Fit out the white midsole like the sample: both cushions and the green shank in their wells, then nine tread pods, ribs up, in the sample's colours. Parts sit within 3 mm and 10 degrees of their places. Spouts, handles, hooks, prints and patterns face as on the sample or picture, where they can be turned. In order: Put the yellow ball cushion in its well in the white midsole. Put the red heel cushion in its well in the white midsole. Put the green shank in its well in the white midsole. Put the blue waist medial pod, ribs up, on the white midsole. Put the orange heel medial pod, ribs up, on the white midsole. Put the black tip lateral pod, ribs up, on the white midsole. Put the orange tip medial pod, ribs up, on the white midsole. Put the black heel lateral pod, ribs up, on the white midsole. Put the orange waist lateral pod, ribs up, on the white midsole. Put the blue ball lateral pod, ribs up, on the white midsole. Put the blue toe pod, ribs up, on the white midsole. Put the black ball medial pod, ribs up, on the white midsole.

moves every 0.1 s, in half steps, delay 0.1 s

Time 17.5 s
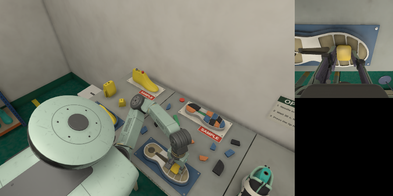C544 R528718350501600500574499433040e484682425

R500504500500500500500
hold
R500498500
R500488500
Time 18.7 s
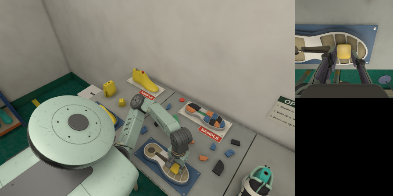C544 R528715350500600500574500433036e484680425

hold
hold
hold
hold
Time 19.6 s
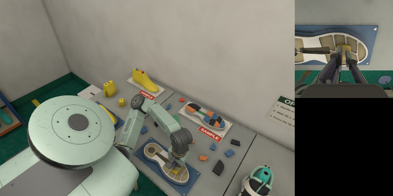C544 R528717350500600500574500433009e485681425

R500518500
R500516500
hold
hold
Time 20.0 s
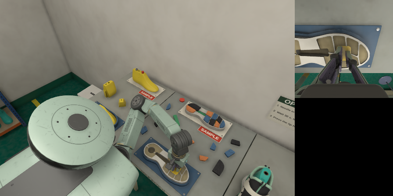C544 R528720350500600500574500433008e485683426

hold
hold
R501486501500500500500
R501464507500498497500
R505446540503490486500
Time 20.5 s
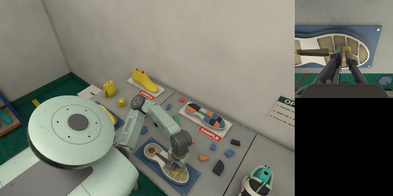C544 R529720350500600500574500433009e485682425

R511444578508478473540e416488516
R513462604509468469540e375484517
R514480614509462469540e375498514
R518492618506460475538e401518512
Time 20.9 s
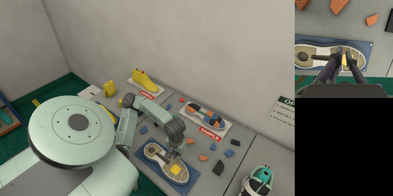C544 R531709364516599505583490445013e468679428

R521498621503458480500e418520507
R523500619503458489500e424492493
R523500619500458494500e442484489
R523500619499458496500
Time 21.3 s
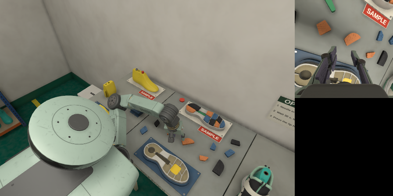C544 R535708390527595515593478471046e449681429

R523502619497460494500
R523502622499460493500
R523502619499458493500
R524502618497458491500
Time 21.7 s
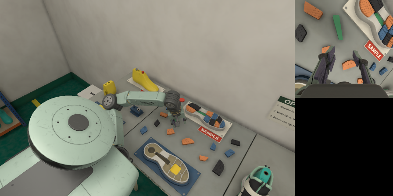C544 R540708416525595520597474501050e444682429

R524502618497460491500
R525502622497460491500
R525502622497460491500
R525506619496460490500
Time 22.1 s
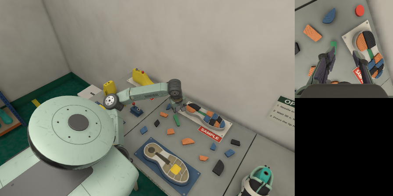C544 R545708442523594525591470530050e446682429

R525508619496458490500e542514509
R524512610496460490500e546524511
R520516591499464490500e538520508
R515516563500474492500
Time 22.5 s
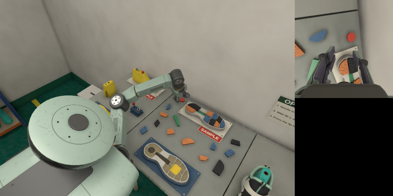C544 R549709467522594527576466556050e454685431

R512512533502484493500
R507506513
hold
R501500499501500499500
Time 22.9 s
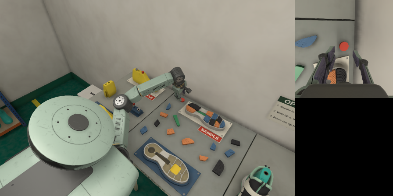C544 R551712476522593530566463566050e457687431

hold
hold
R507508507488500508495
R511516514477500516500
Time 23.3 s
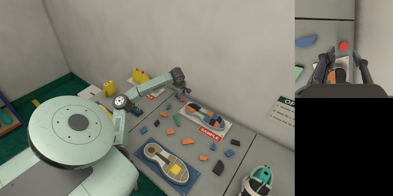C544 R552712476522593530565463566050e459687431

R515528522471500522500
R515536524471500522500
R514540520470500520500
R510538513476500518500
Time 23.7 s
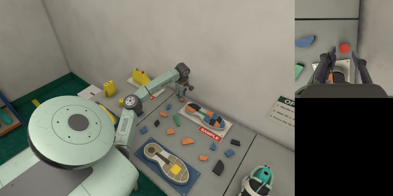C544 R554717480509599512569485571045e475687430

R504532504486500511500
R503524500
R500514500
R500508500503500500486
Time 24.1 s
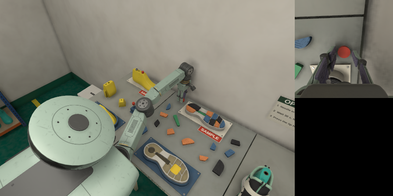C544 R556724481500600499570500572045e489689426

hold
R499502501500500500500
hold
R500500500
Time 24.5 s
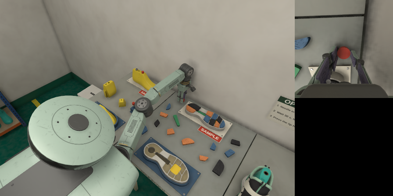C544 R556725482500600500570500572037e488690426

hold
R500500500500500500493
R500500500500500500504
hold
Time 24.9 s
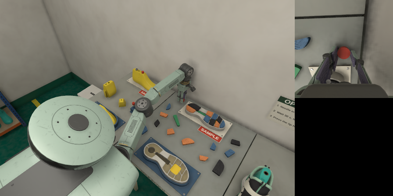C544 R555725482500600500570500572036e489690426

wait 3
R500478500
R500456497501498499500
R491446481509492495500
R481452466513488490500
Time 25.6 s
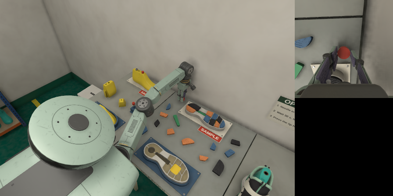C544 R555721481501600500569500572036e490687425

R474456458513486488500
R473460451513482488500
R465472437515476483500
R457482423516472479500e378504508
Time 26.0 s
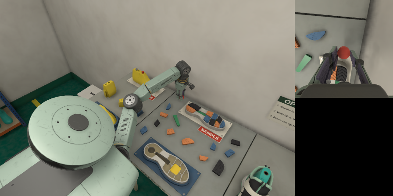C544 R551711473508599511561486578036e470683429

R450490413515468478500
R444494398509462478500
R438498385499458479500
R434500378492454483500
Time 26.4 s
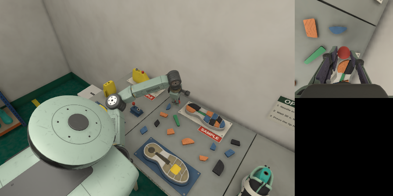C544 R540708455519595526537468587036e445683430

R434500381485454487500
R435500380482454490500
R435500380482456490500
R436500381483456491500
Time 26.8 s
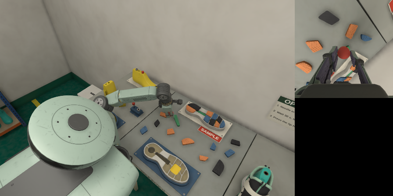C544 R525708426521594526498474597036e426681424

R434500381482454492500
R434500381477452497500
R436502381472454502500
R440506385470454509500
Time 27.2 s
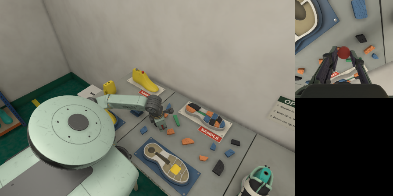C544 R512708404519596522469485594035e418676418

R443512394467452515500e491470476
R453520410470452518500e507488496
R466526433476458518500e510494502
R484524466486472511500e503492497
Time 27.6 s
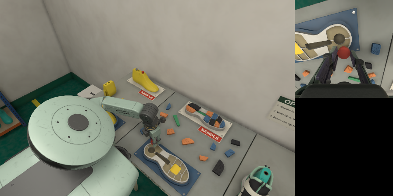C544 R500711382506600506439499579035e416671414

R493518487494482506500e499494496
R497510497e497500500
Re499500499
hold
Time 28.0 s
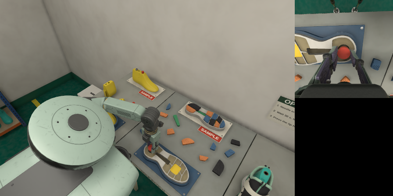C544 R498715378500600500428500570035e416670413

hold
R500504500
R500508500
R500510500
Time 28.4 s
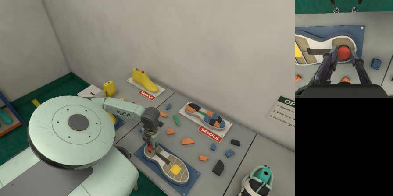C544 R498715378500600500428500570035e416670413

R500510500
R500510500
R500510500
R500508500
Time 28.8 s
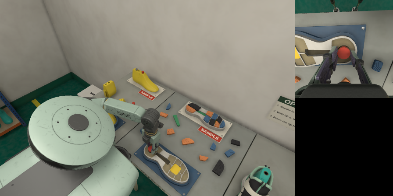C544 R498717378500600500428500570035e416670413

R500508500500500500510
R500506500499500499507
hold
R500500500500500500500
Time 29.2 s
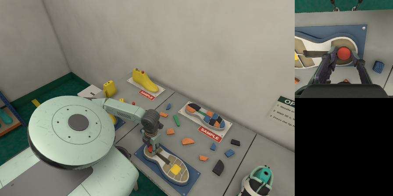C544 R498719378501600500428501570043e415671414

R501498501
R501488501
R500478500
R499482499
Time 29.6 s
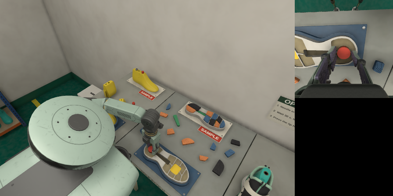C544 R498718378500600500428500570043e416671413

hold
hold
R500500500500500500467
hold
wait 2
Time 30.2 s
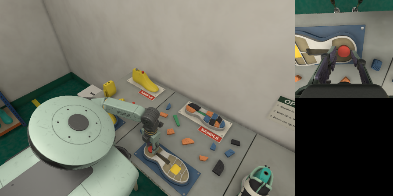C544 R498715378500600500428500570043e416670413

hold
hold
hold
hold
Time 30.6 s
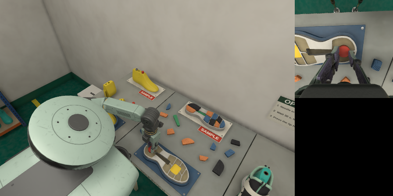C544 R498715378500600500428500570017e416670413

hold
hold
R500502500
R500510497
R499518496
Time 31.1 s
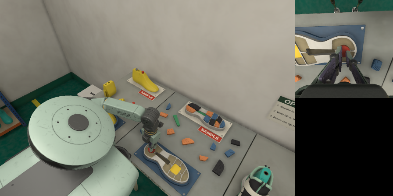C544 R498716378500600500428500570009e416670413

R499520496
R499520499
R500518500e504512510
R500514500e510518516
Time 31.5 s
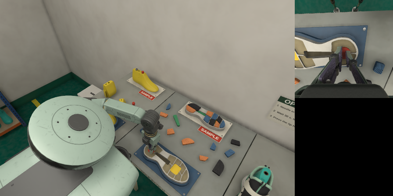C544 R498719377500600500428500570009e416671413

Re505514511
hold
hold
hold
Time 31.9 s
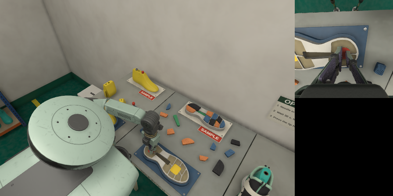C544 R498720377500600500428500570009e417673415

R500484500
R504462507501496499500
R525446535510486488500
R547446566519474476525e492488488
R562462588520464472500e505508509
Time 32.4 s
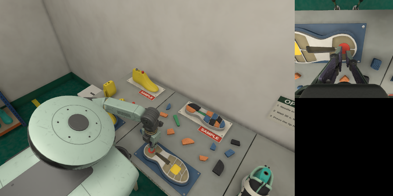C544 R500714380504600503425501566009e416671414

R568482598518456472500e511508512
R574494604510452476500e525514523
R574498606505452479500e539512526
R577502609499452484500e554524539
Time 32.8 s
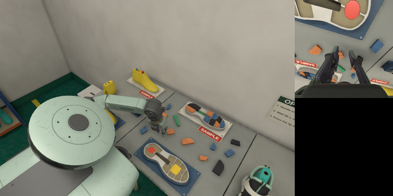C544 R514708400519596518410510542033e419672416

R574506604495452489500e563520537
R570512594493454490500e555508525
R560514583495456489500e545500515
R540512556499468490500e525506512
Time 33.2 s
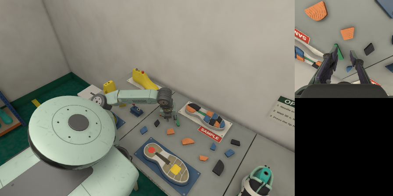C544 R530709422520596521402519507034e431675423

R523512533502480490500e511516512
Re501514507
R503502503503498497500
R500500500
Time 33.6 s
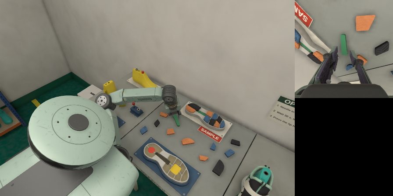C544 R536711430523594524404525491034e435677425

hold
R501502501499500501495
R506508506490500507500
R510516510481500515500
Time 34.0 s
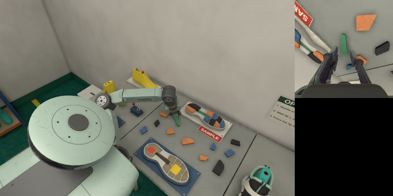C544 R536711430522594524404525491034e435677425

R515530516478500521500
R516542520477500522500
R512548516477500522500
R508546512480500519500
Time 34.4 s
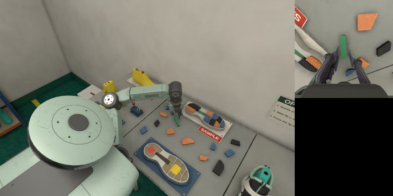C544 R539717433509599510401510488029e445679428

R504532504488500511500
R503518500
R500508500
hold
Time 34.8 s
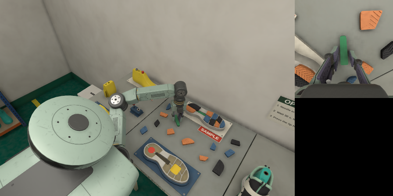C544 R540725435500600499401500488029e452682430

hold
R500500500500500500486
hold
hold
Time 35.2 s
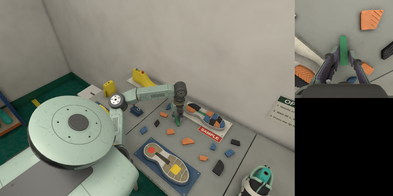C544 R540725435500600500401500488026e451682430

hold
hold
R500500500500500500492
hold
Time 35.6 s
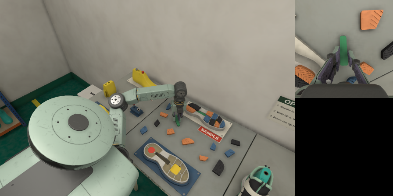C544 R540725435500600500401500488021e452682430

hold
R500480500501500499500
R497458494503506497500
R488436473512526492500
R477430447522550485500e454480486
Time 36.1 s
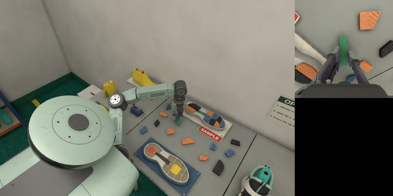C544 R540721434501600501401501490021e451680429

R467442419530572482500e437496489
R460464400533586485500e436514494
R459484393531594495500
R457494391525596503500
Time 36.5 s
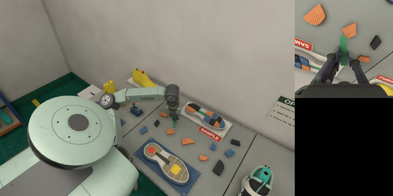C544 R533709418517597517408509538021e439679427

R459498390520596512500
R460500392515596516500e500498497
R459502390511596523500e516490499
R460504394506594527500
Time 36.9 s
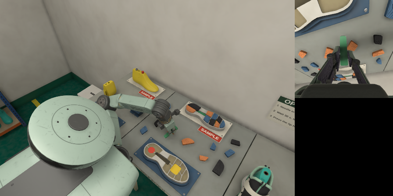C544 R524708395525595519455494589021e435681427

R464506396499598531500e558494511
R467510399495598535500e565486507
R471518414492594535500e580502512
R480526436492588530500e575512512
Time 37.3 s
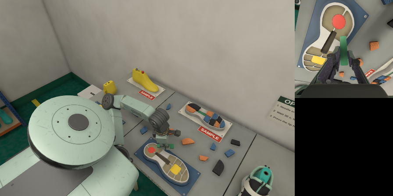C544 R515709371511599506533490594021e450679428

R490526463494568520500e542504504
R496518487497538508500e516504502
R500510497497518503500e507508504
Re503506503
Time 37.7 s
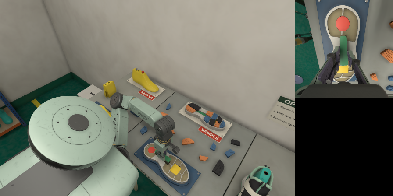C544 R513714365501600501568499573021e455680429

hold
hold
R499502501
R499508501500498500500
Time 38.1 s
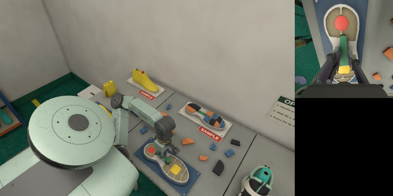C544 R513714365500600500571500571021e456681429

R500510500
R500510500
R500510500
R500510500
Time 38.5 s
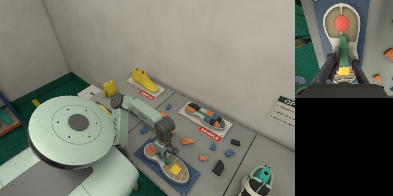C544 R513716365500600500570500571021e455681430

R500510500
R500510500500500500510
R500506500500500500507
hold
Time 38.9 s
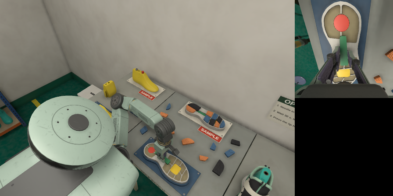C544 R513718365500600500570500571021e455682430

hold
R500498500
R500492500503500497500
R500484500507500493500
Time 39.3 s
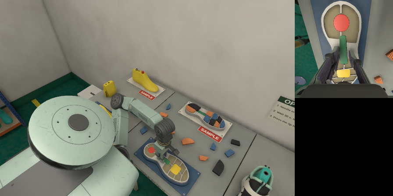C544 R513718365500600500570500571028e455682430

R504486504512500489500
R510490510516500485500
R514496514514500486500
R514500514512500489500
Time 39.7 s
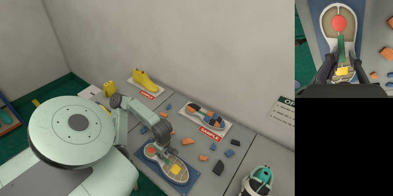C544 R514716366509599510569487571028e454679429

R508508509507500493500
R503512503
R500514500
R500514500
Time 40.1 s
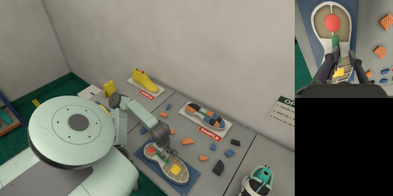C544 R516717368513598514569481570028e453679429

R500512500
R500510500
hold
hold
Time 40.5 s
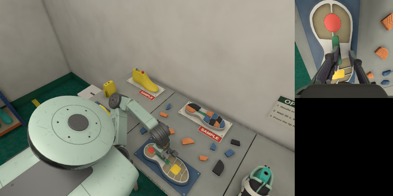C544 R515719368513598514569481570028e453680429

hold
R500488500499502496500
R496468507499506490500
R478452529506522489500e435506496
